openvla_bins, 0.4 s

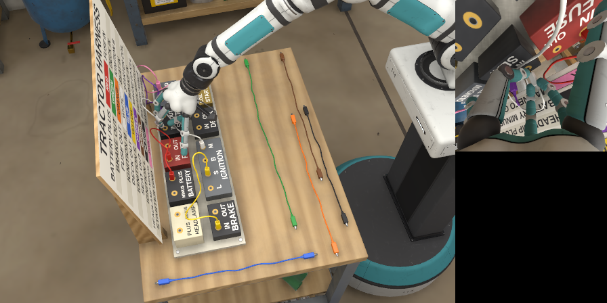R -179 -88 1354, -51 55 66, -84 -16 -52, 20, tips 0 -17 146, 113 -37 129, 11 15 147, -11 14 147, -113 -37 129. Base. Camera 1171, -5 -55 -84

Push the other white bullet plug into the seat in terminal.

131 128 129 130 135 122 9 128 128 128 128 128 128 128 128 128 129 128 127 128 128 128 128 128 128
